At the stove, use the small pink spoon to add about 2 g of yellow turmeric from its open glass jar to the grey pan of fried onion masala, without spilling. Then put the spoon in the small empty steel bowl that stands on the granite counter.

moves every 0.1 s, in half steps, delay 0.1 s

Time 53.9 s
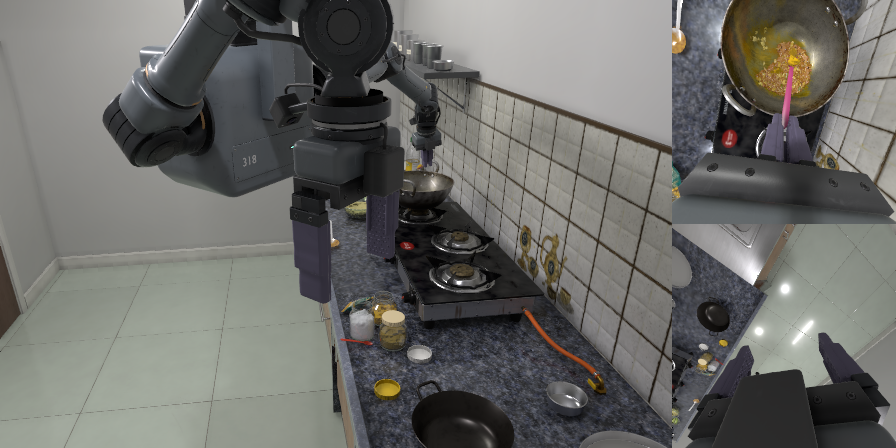C523 R503563361500600500440500420094e476489433 L581640716516596524596479520009e530543639

L494502515484490470500
L494504510486488469500
L493504508486488469500
L493504508487486471500
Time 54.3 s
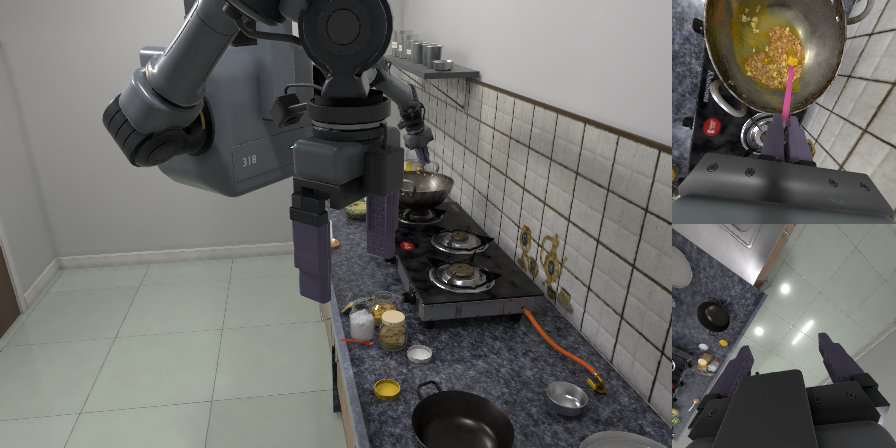C523 R503563361500600500440500420094e476489433 L580640719536592514587461531009e520549642

L495506507487484471500
L495506507488484470500
L493506508488482470500
L495506507489482472500
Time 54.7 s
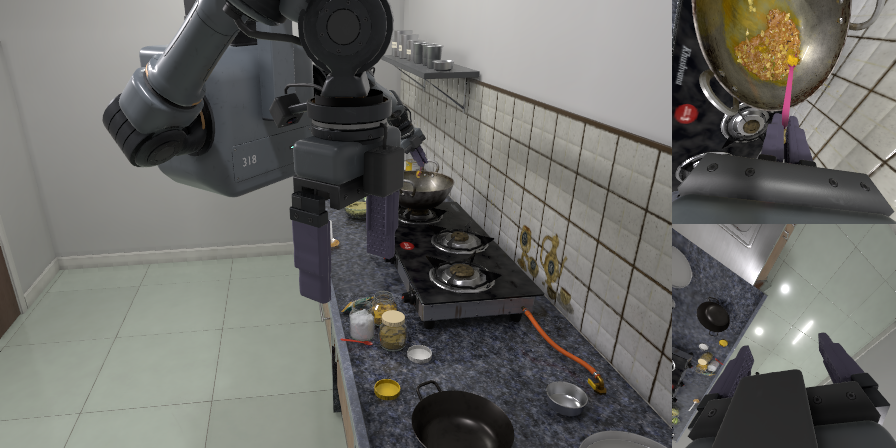C523 R503563361500600500440500420094e476489433 L579642721555583510572447545009e510556644

L497506506489482472500
L497506506489480472500
L495506507492478473500
L497506506492478473500
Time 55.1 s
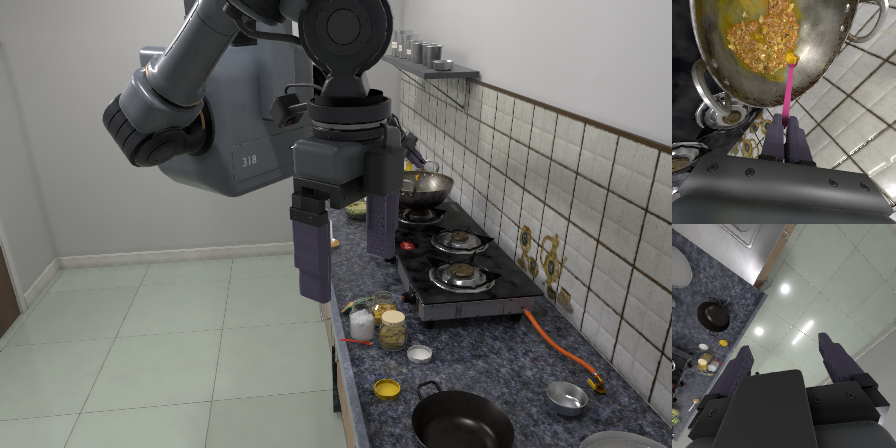C523 R503563361500600500440500420094e476489433 L578643723570571513551438559009e501564644

L496506505492482477500
L497506504494486481500
L499502503496492488500
L498500501499498498500
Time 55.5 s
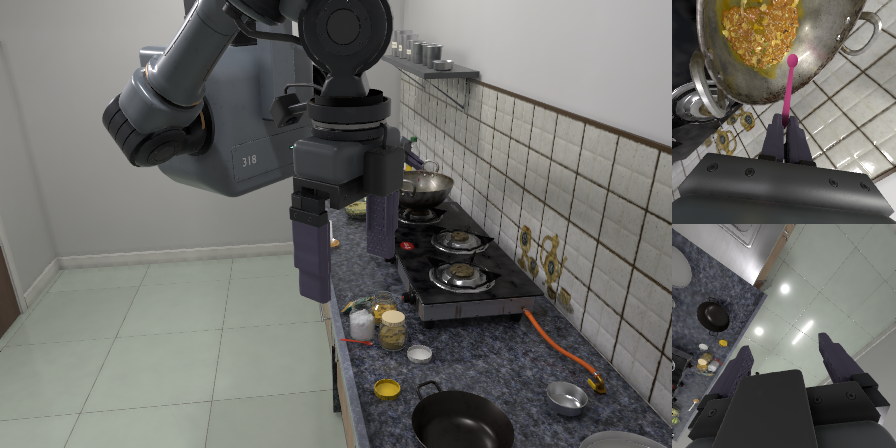C523 R503563361500600500440500420094e476489433 L577645723578559519533435568009e496569643

L499494498504506507500
L500488496505516513500
L501484493505522518500
L501482493505526522500
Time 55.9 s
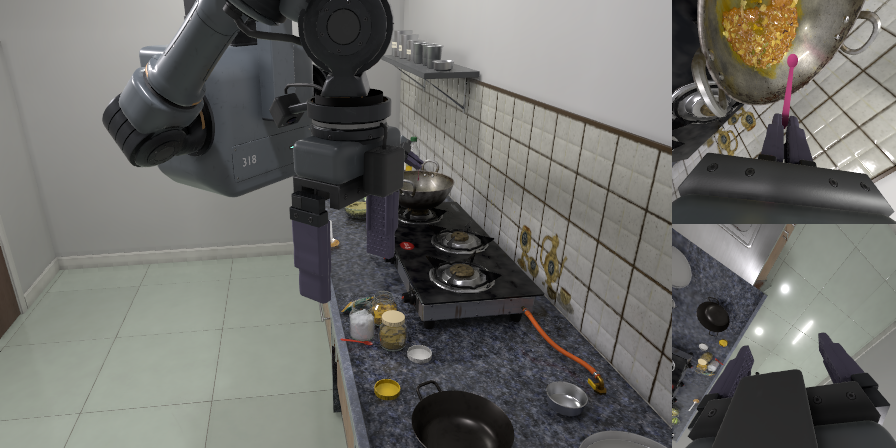C523 R503563361500600500440500420094e476489433 L577643723576564515542435564009e499565644

L500480491506528524500
L500480491509526525500
L498480492509526525500
L498482492508526523500
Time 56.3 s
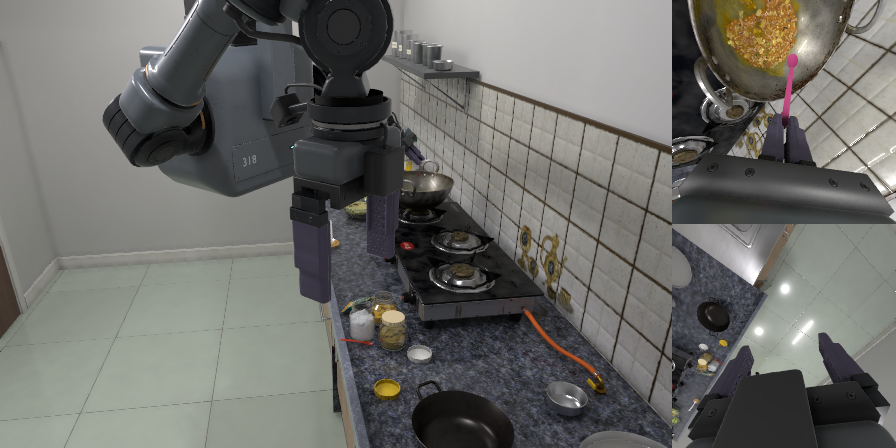C523 R503563361500600500440500420094e476489433 L577638721565576505564442549009e507557644

L501482493507524521500
L499484494506522519500
L500488496504516516500
L501492497504510512500
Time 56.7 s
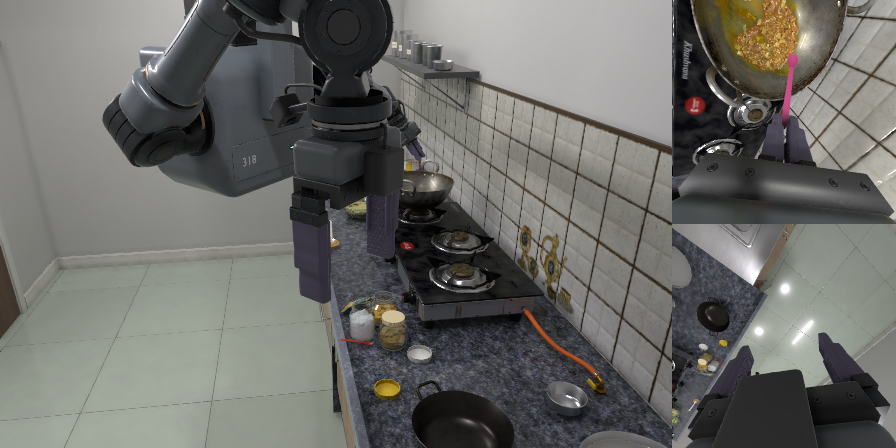C523 R503563361500600500440500420094e476489433 L577635720553585499580451534009e515554643

L499496498501506506500
hold
hold
hold
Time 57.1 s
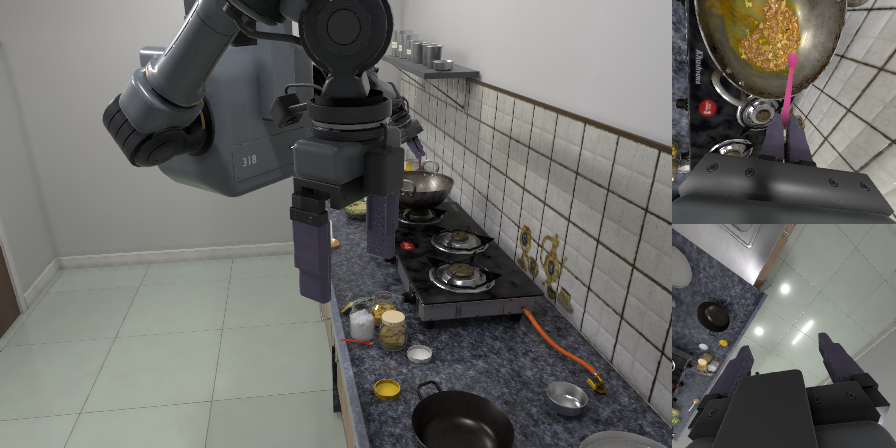C523 R503563361500600500440500420094e476489433 L577634719549587497583454530009e516554643

L501502488505506504500
L500506475509514509500
L501508463513522511500
L499510453515526515500
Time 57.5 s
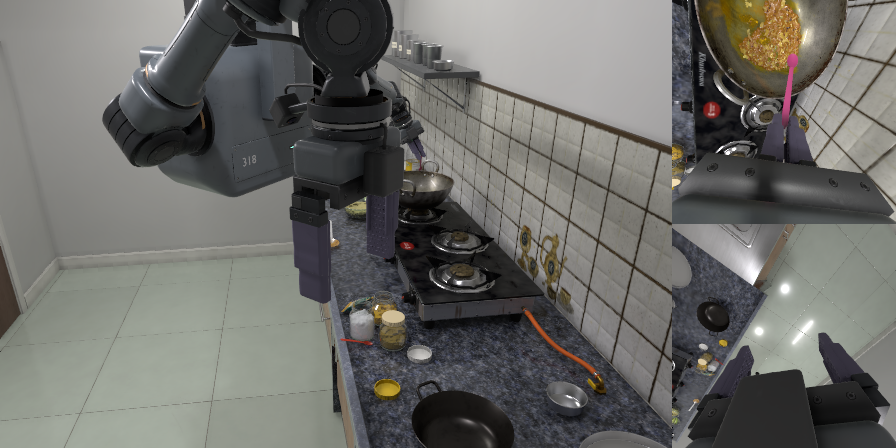C523 R503563361500600500440500420094e476489433 L577635716545589498587456522009e514546644

L497508445515528515500e494438497
L499504439517528514500e492436493
L500496436518528513500
L500488432519528510500
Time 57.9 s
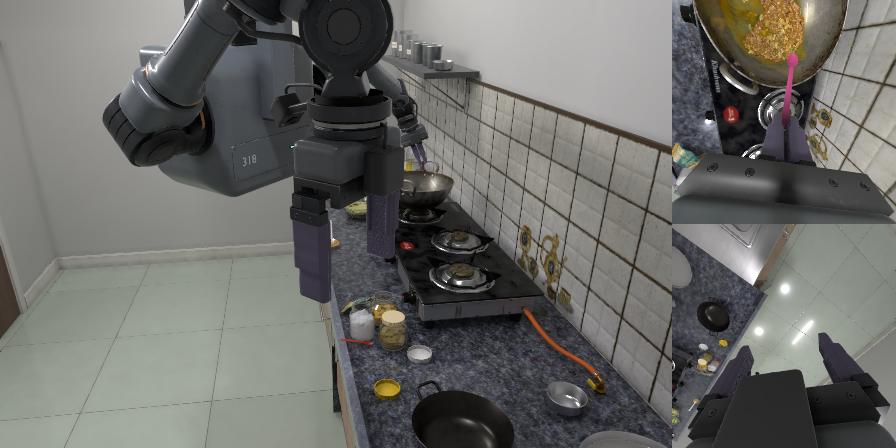C523 R503563361500600500440500420094e476489433 L576636703535594502594465498009e513531642

L499484428519528510500
L500484425516530512500
L501490427512530514500
L500500429509530516500
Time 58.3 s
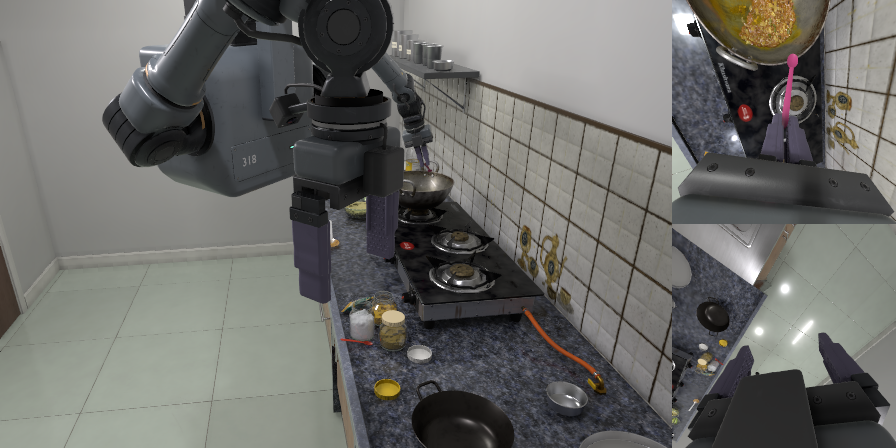C523 R503563361500600500440500420094e476489433 L576632687528596508593475472009e514516637

L501508431509530516500
L502512433509530516500
L503516430509530516500
L504518427508530514500
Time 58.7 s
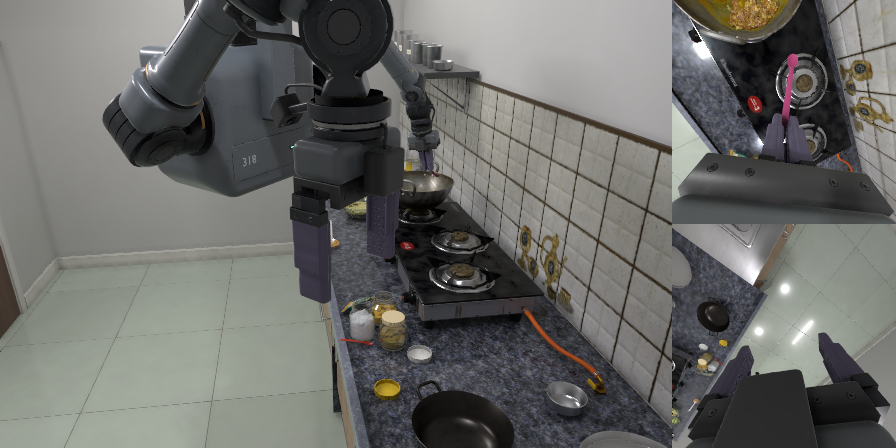C523 R503563361500600500440500420094e476489433 L576634672518598510586489450009e521511633

L507520421507530510500
L507520417505528504500
L506518415502526504500
L507518417501526502500
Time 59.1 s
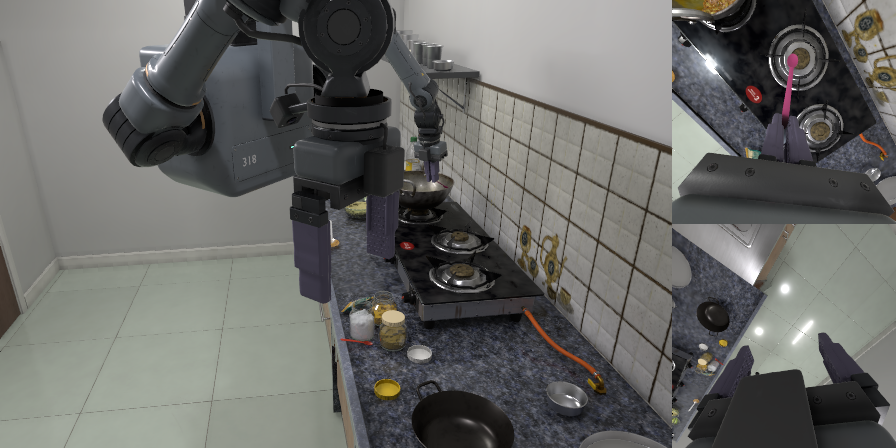C523 R503563361500600500440500420094e476489433 L578638655515598512573497432009e525509630

L511518415500526500500
L509518416500526500500
L511516419500526500500
L513516418501526502500
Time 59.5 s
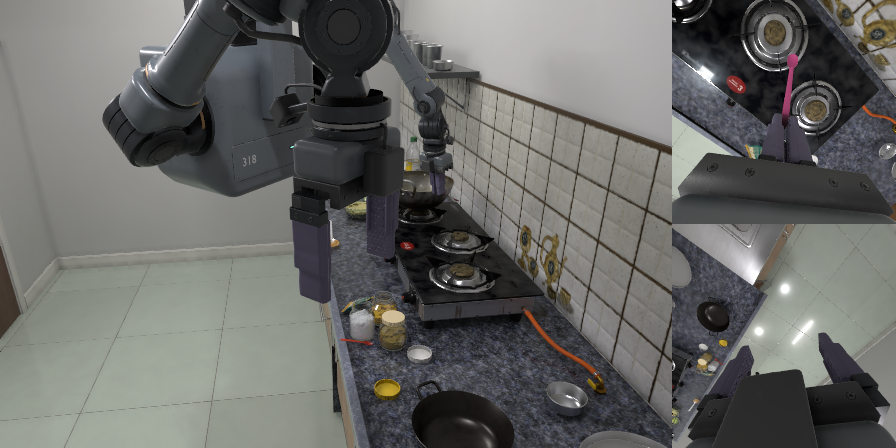C523 R503563361500600500440500420094e476489433 L580642636516598509558498418009e529510629

L513518418501526502500
L514518420500524500500
L514518420500526500500
L516518421500526500500
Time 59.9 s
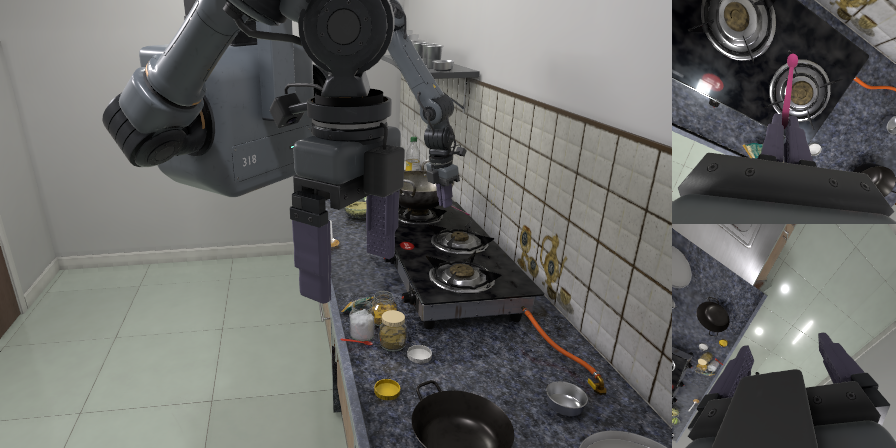C523 R503563361500600500440500420094e476489433 L582646618517598506541499409009e534514629

L516518421500524500500
L518518420500524500500
L518520420500526500500
L519520422500526500500
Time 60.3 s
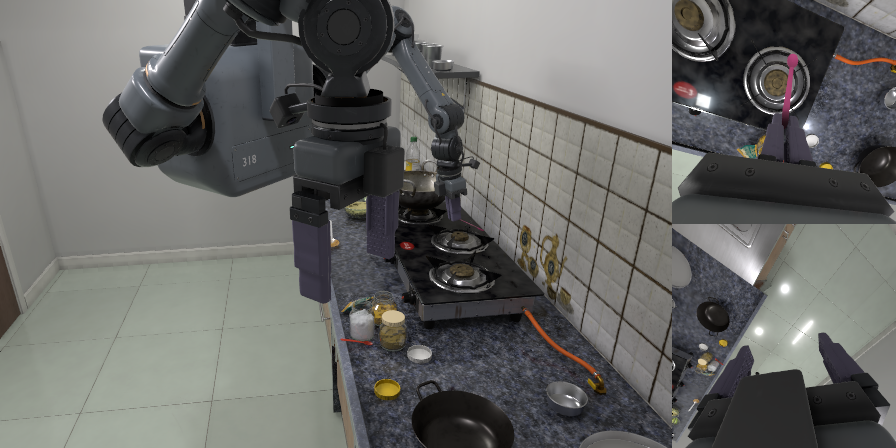C523 R503563361500600500440500420094e476489433 L586650600518598503522499403009e541523629

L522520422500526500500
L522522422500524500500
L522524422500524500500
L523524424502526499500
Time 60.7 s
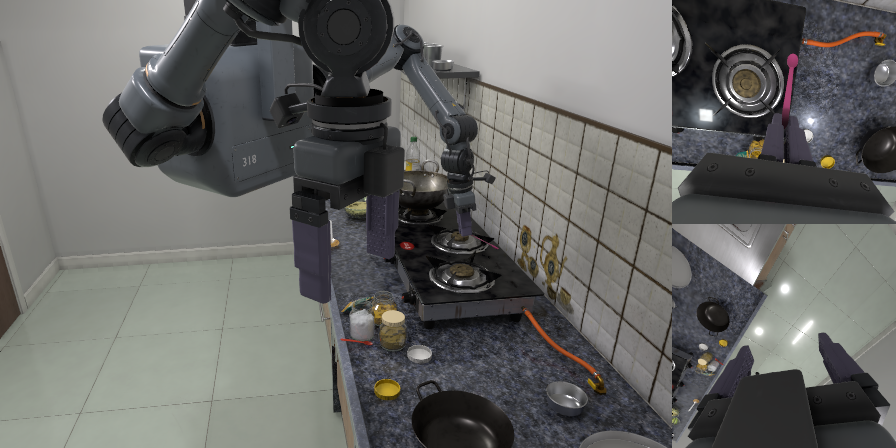C523 R503563361500600500440500420094e476489433 L590655583518598500503499400009e548537627

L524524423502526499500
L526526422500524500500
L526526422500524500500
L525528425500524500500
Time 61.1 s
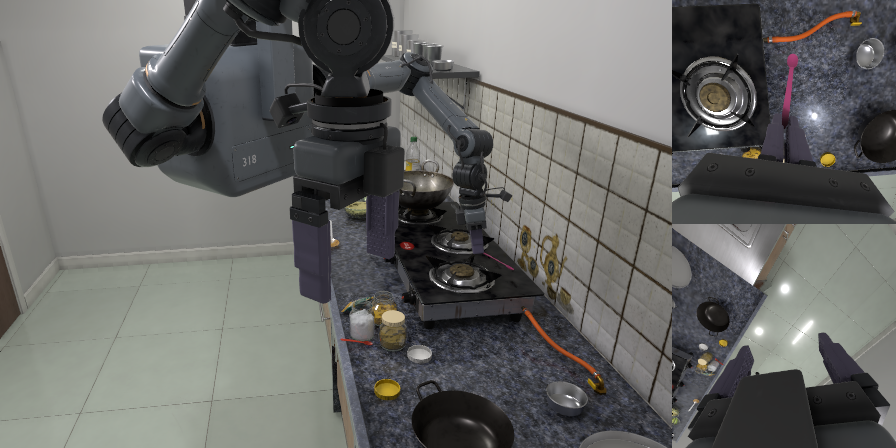C523 R503563361500600500440500420094e476489433 L596661566517598497484500401002e554556623

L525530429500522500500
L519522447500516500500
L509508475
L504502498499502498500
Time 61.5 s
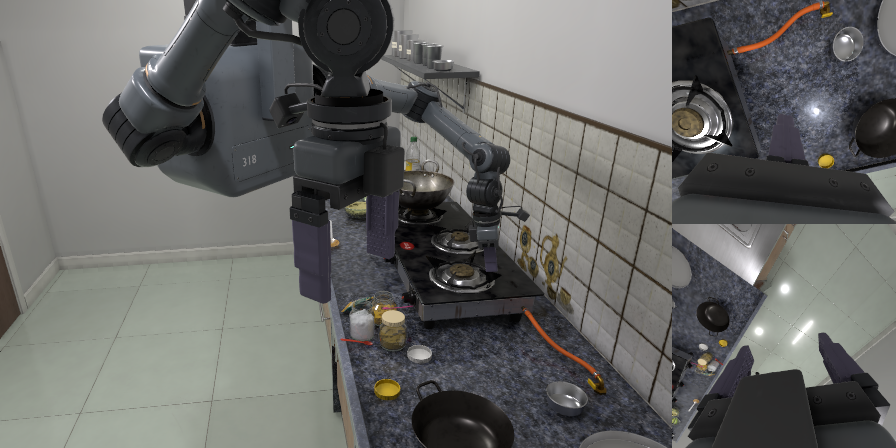C523 R503563361500600500440500420094e476489433 L600666553516598494470500405000e557568617

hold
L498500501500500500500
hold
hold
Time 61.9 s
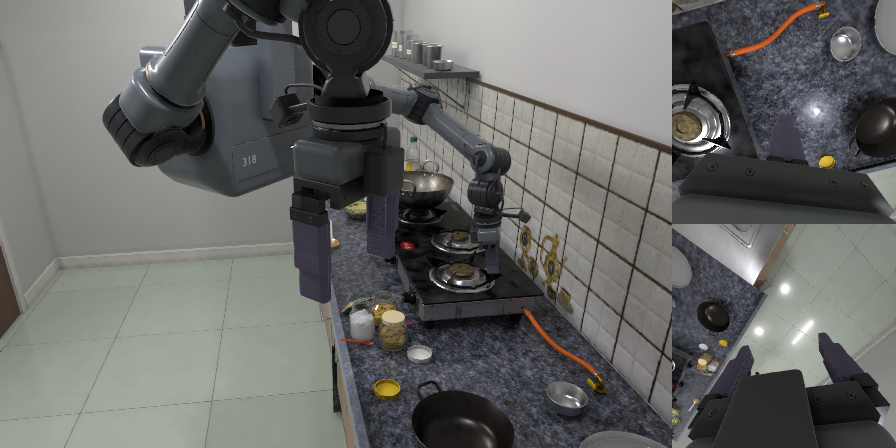C523 R503563361500600500440500420094e476489433 L600666553517598494469500405000e557568617

hold
L484506504501492502510
L465514510499484503513
L442522515498476505500
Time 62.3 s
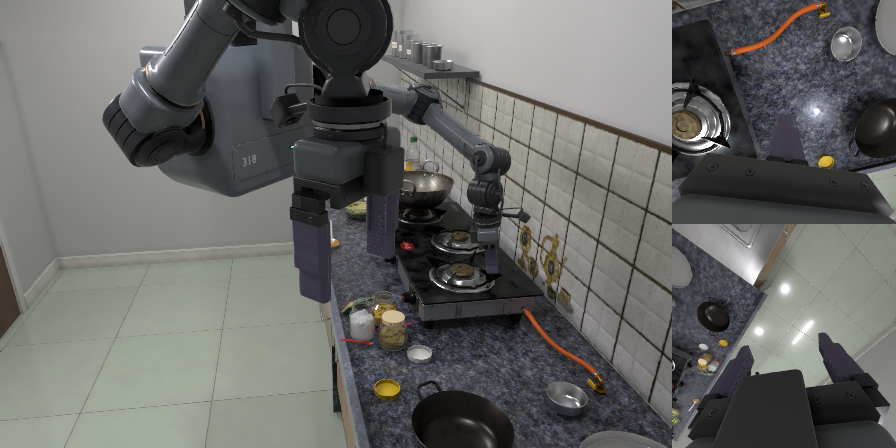C523 R503563361500600500440500420094e476489433 L598667553516599495473500404000e557567618

L426526519498468505520
L422528519498464505500
L420530520499466507506
L422528519499466507500
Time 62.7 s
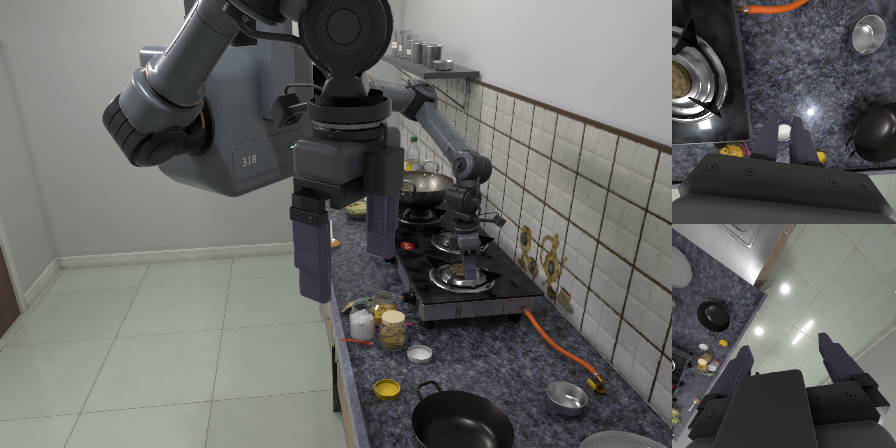C523 R503563361500600500440500420094e476489433 L582672558513599498497498400025e554565621

L420528520499464507500
L421528522499464507500
L422528519498466505500
L421530518498466505500
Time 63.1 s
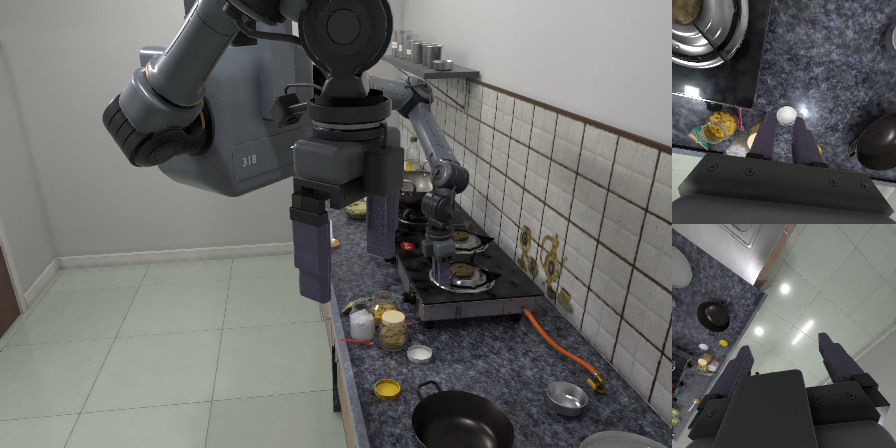C523 R503563361500600500440500420094e476489433 L565679562509600500524498403026e552564623

L422530519499466507500
L422528519498466508500
L422528519498466508500
L427526517498468505500
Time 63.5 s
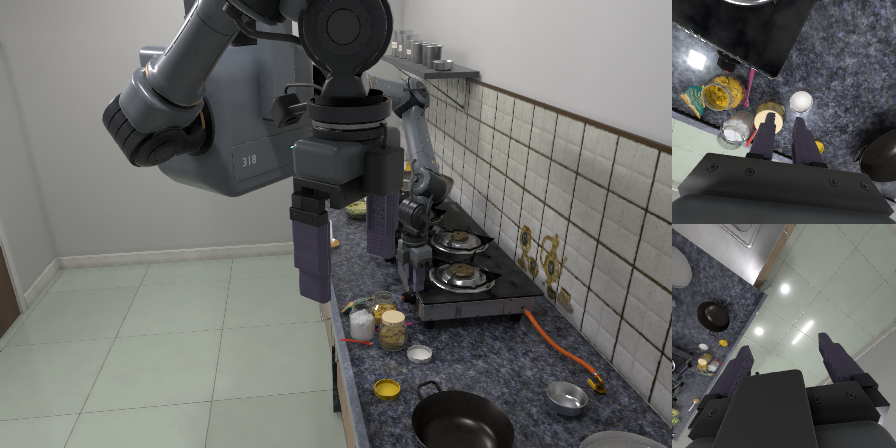C523 R503563361500600500440500420094e476489433 L547685567504600500549498413026e550565624

L435522515500472504500
L450518513500478504500
L466512509499484503500
L484506504
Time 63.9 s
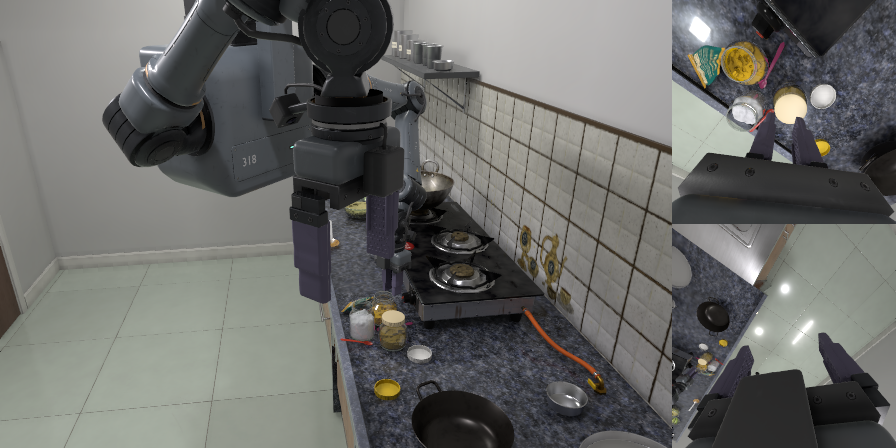C523 R503563361500600500440500420094e476489433 L535690570500600500565500424026e548567625

L494502501
hold
hold
L507500508504506503474
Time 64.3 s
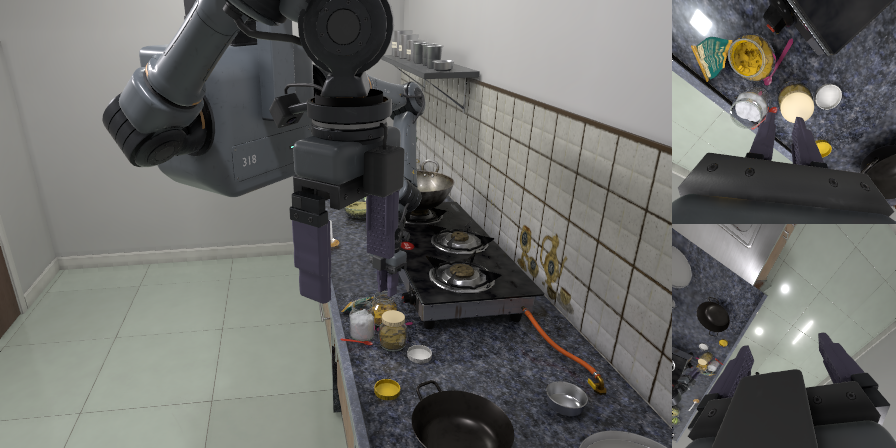C523 R503563361500600500440500420094e476489433 L533690570500600500567500425026e548568625

L514502517508512502500
L521504527512518505500
L523506535515524508500
L525508534517528507500
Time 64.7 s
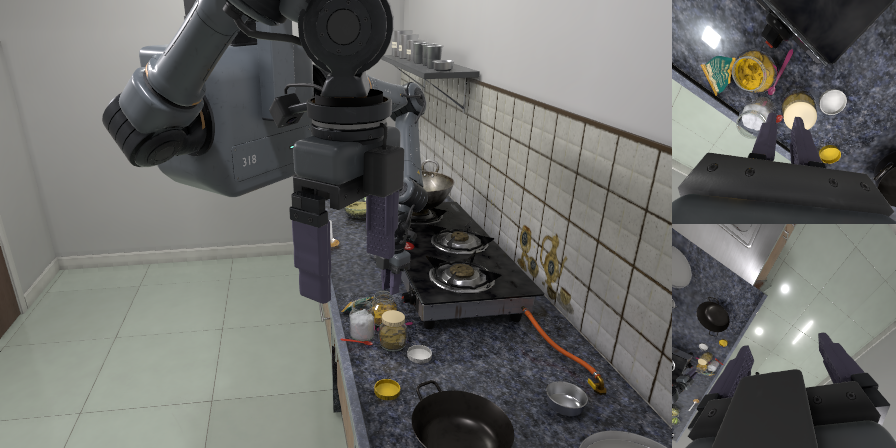C523 R503563361500600500440500420094e476489433 L537691576497600509556509417008e549569624

L523512531519528506500
L522516529519528506500
L521518527517528507500
L520518525517526507500
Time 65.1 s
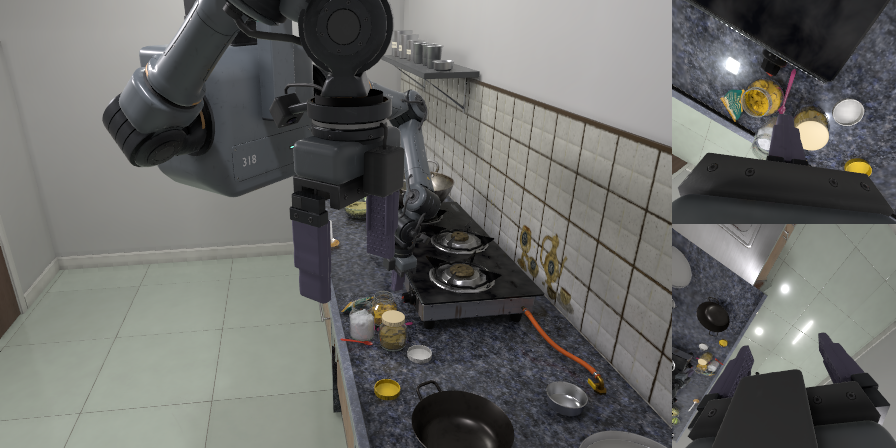C523 R503563361500600500440500420094e476489433 L542694582496597523536523410000e549575622

L521520523519526506500
L518524517516524505500
L517528514513518502500
L517538511510512501500
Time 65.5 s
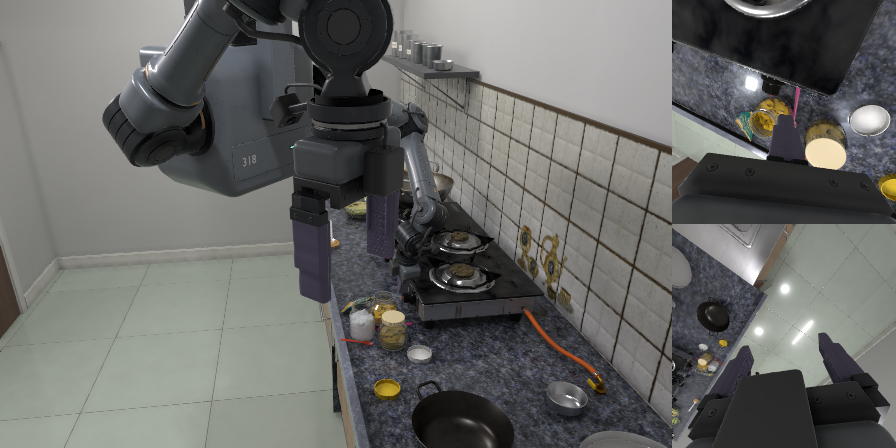C523 R503563361500600500440500420094e476489433 L547699586497594535519535408000e549583617

L517546507507508501500
L512546505504506500500
L507544508503506501500
L504538507
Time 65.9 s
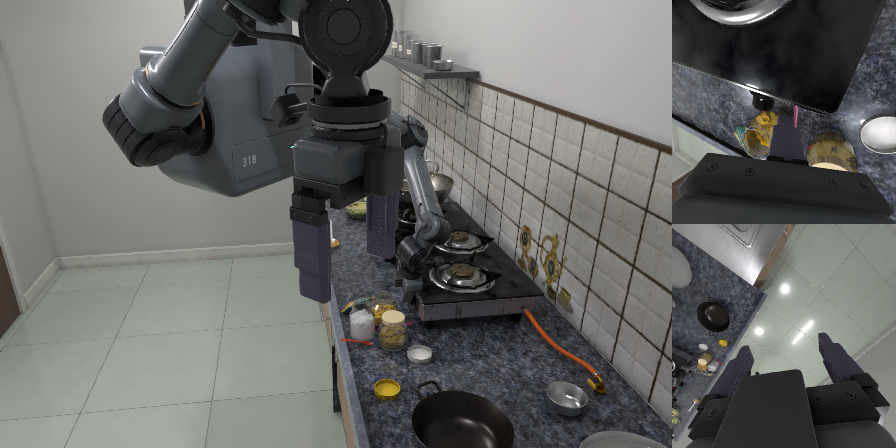C523 R503563361500600500440500420094e476489433 L549710588498592539514539409000e548591613

L503534505
L501530506
L499524507
L500516504
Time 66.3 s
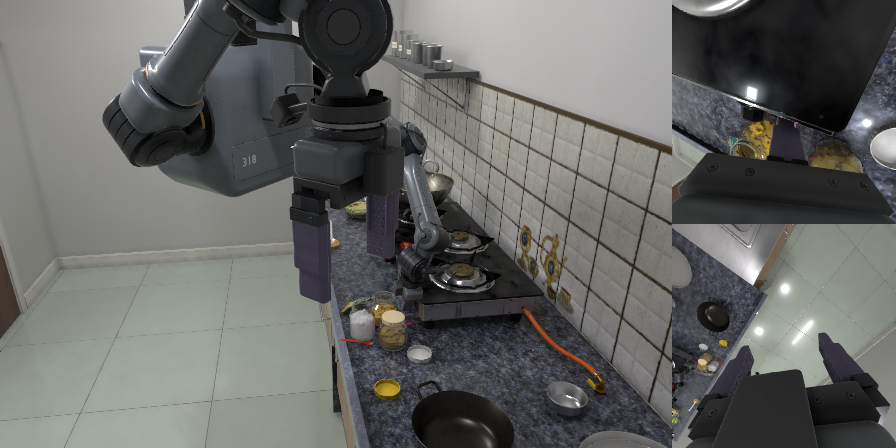C523 R503563361500600500440500420094e476489433 L550716589499592539513539409000e547594611

L499512503
hold
hold
hold
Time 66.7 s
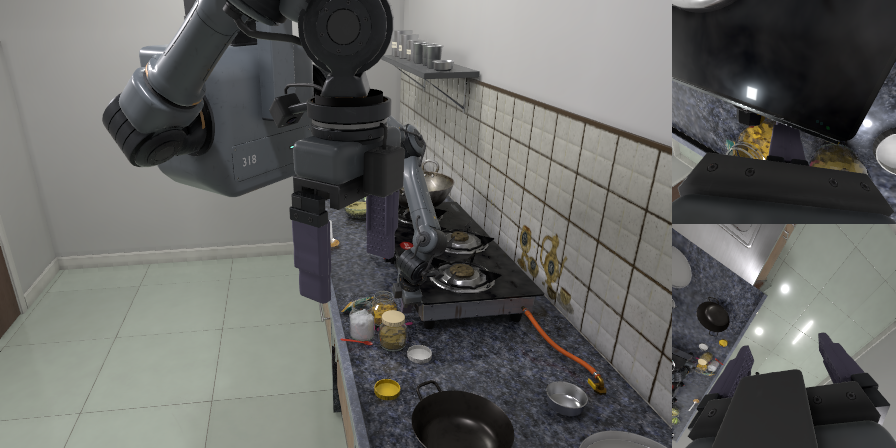C523 R503563361500600500440500420094e476489433 L550718590499592539513539409000e547595611

hold
L501504502502500499500
L502510504
L499512503
L500510504499500498500
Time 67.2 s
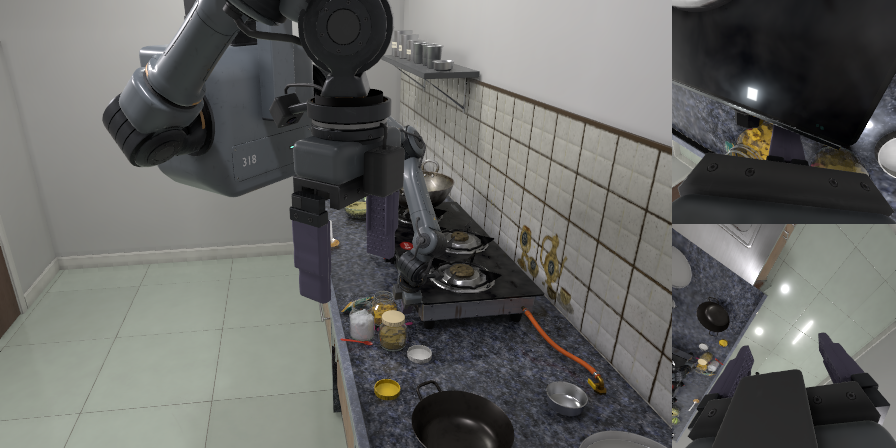C523 R503563361500600500440500420094e476489433 L550719590499592540514539409000e546596610

L498510505
L500510504
L500510504
L500510504
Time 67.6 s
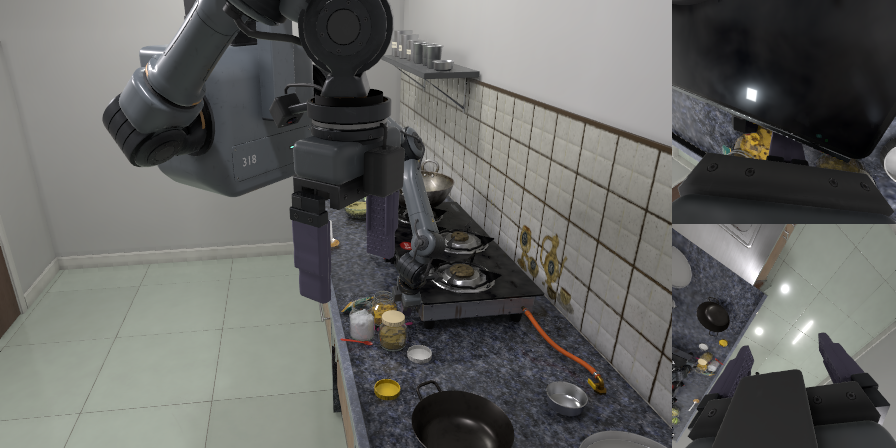C523 R503563361500600500440500420094e476489433 L550722591500592539514539409000e546597610

L500510504
L499510503
L499510503
L500510504
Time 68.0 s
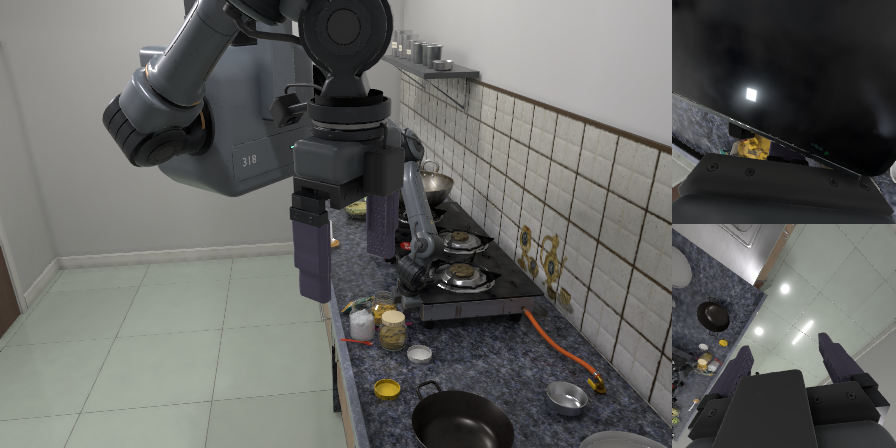C523 R503563361500600500440500420094e476489433 L550724592500592539514539409000e545598610

L500510504
L500508504
L501508502
L501508502
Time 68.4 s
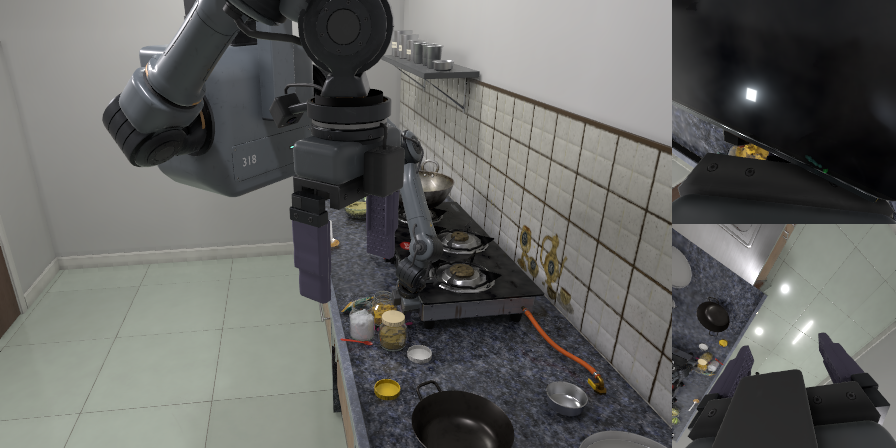C523 R503563361500600500440500420094e476489433 L550726593500592539514539409000e545599609

L501508502
L501508502
L501508502
L501508502
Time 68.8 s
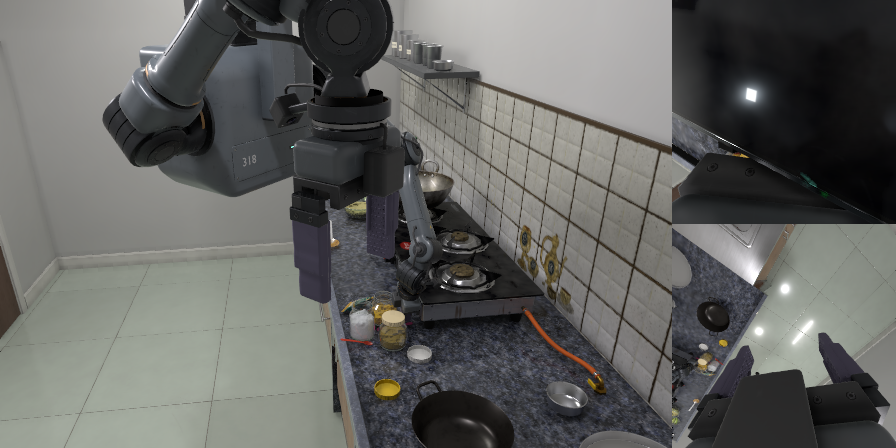C523 R503563361500600500440500420094e476489433 L550728593500592539514539409000e544600609

L499506503
L501504502
L500504500
L500504500
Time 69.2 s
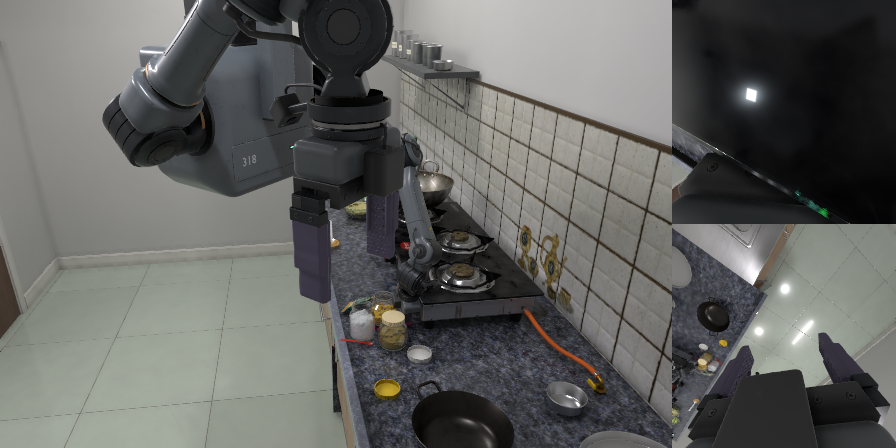C523 R503563361500600500440500420094e476489433 L550729594500592539514539409000e544600608

L500504500
L500500500
hold
hold
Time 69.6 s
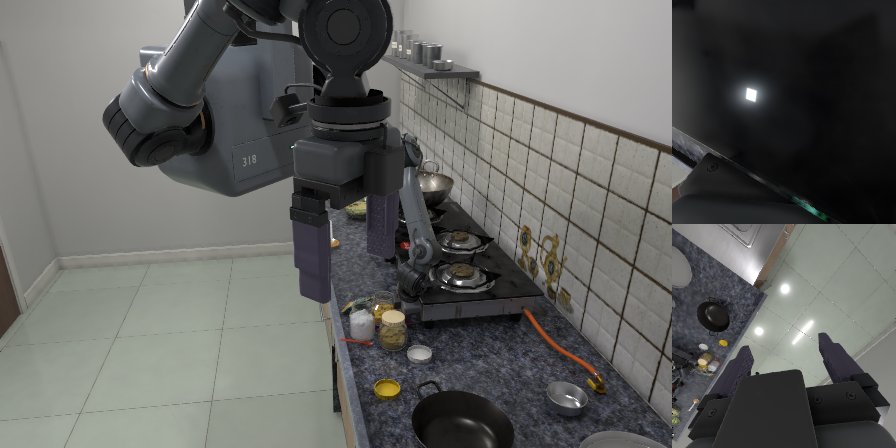C523 R503563361500600500440500420094e476489433 L550729594500592539514539409000e544601608

hold
hold
hold
L501500497497502499500
L503500494493502499500
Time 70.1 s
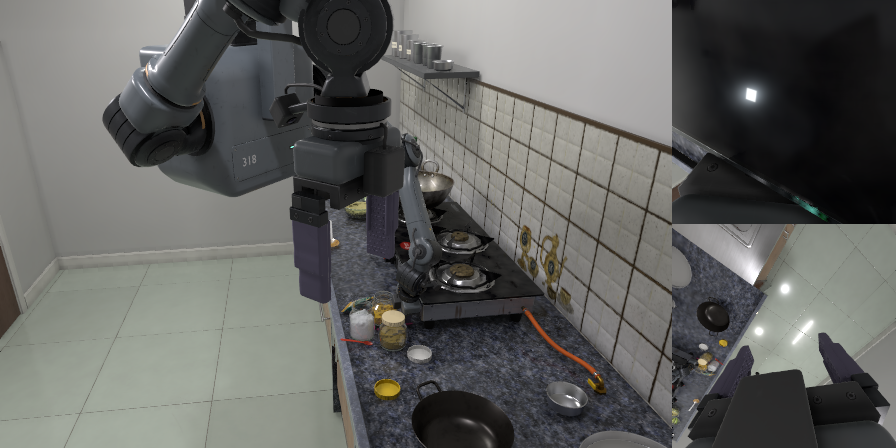C523 R503563361500600500440500420094e476489433 L550729594500592539513538409000e544600608

L503500489490502499500
L505502484487504498500
L502502483486502499500
L503502480486500499500
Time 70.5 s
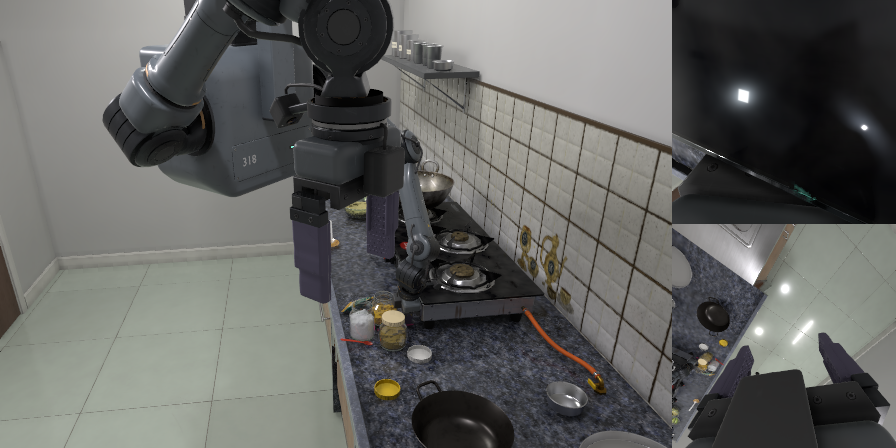C523 R503563361500600500440500420094e476489433 L551729591502595530512530405000e544598611

L501502481487498498500
L500502484490498499500
L499498489493500499500
L501494493496500500500
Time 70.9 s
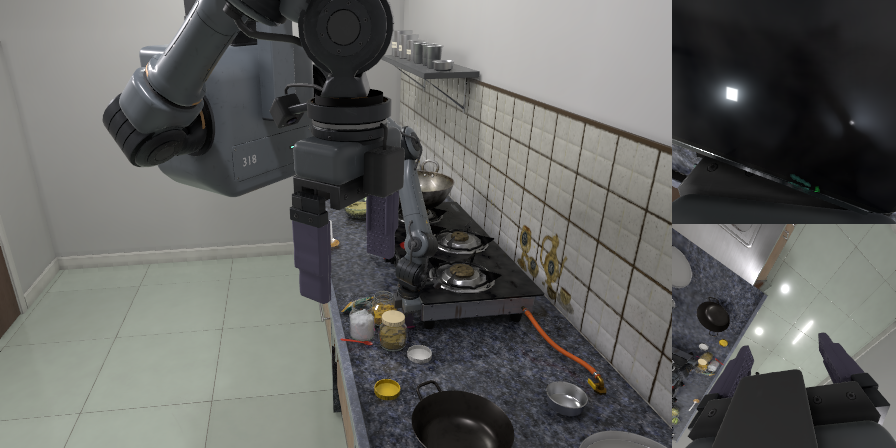C523 R503563361500600500440500420094e476489433 L551729588502597523513523404000e544596612

L501494493493496499500
L501496488488494499518
L498498483485494501500
L498500480482494501540
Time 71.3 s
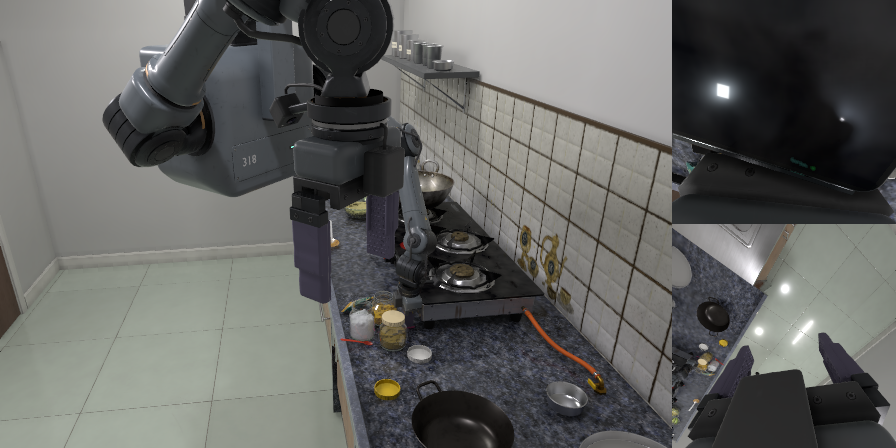C523 R503563361500600500440500420094e476489433 L551728585501599516517515403001e544594614

L500502479481494499500
L500502479484494500540
L499504482487494500532
L501504488488496499500
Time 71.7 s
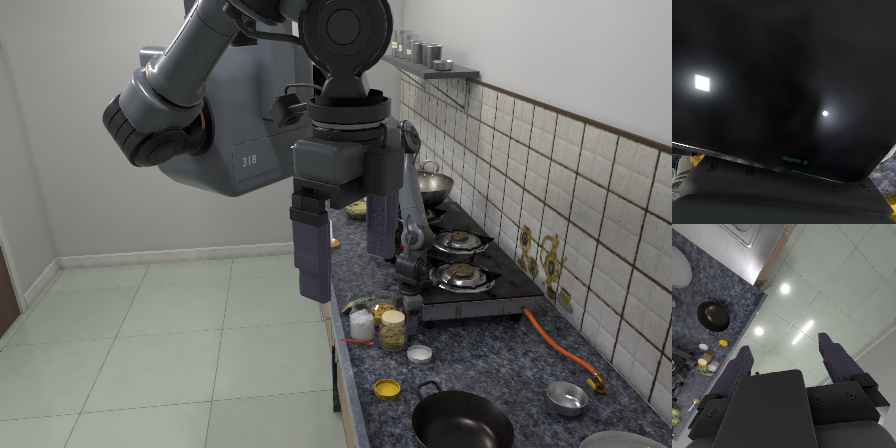C523 R503563361500600500440500420094e476489433 L551728581501600503521503402059e544593616

L500502496
hold
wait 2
L500502500
L499504498500498500500
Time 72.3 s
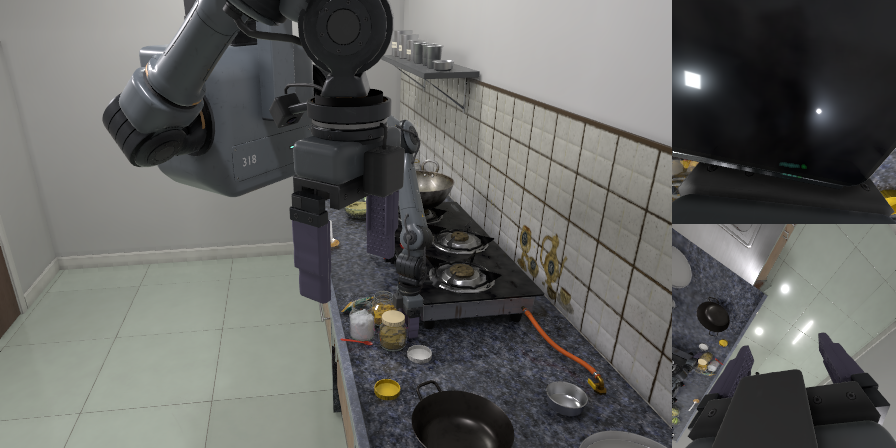C523 R503563361500600500440500420094e476489433 L551729580501600501522500402062e543592616

L499504498
hold
L500504500
hold
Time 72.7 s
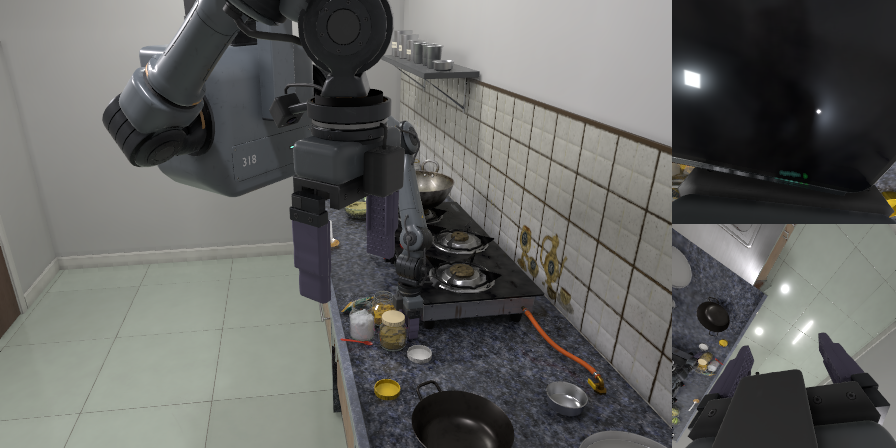C523 R503563361500600500440500420094e476489433 L551729580501600501523500403062e543593616

L499504498
hold
L502504499
hold
